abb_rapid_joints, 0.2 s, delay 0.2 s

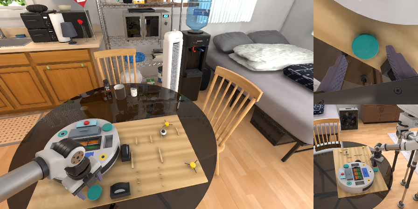R joints -82 106 104 134 88 69 -84, 568 105 74, 1 0 -100, 57 -82 1, 66. Torso joints 591. Base. Camera 250 -32 656, 73 -30 -61, -37 -93 0
MoveAbsJ [-82.1,106.2,103.5,134.3,87.6,68.7,-84.3], vmax, fine, tool0;
g_MoveTo 66.2;
Set_torso [591.0];
Set_base [0.0,0.0,0.0];

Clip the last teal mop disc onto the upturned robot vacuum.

MoveAbsJ [-82.1,106.0,104.2,134.3,88.1,68.5,-84.5], vmax, fine, tool0;
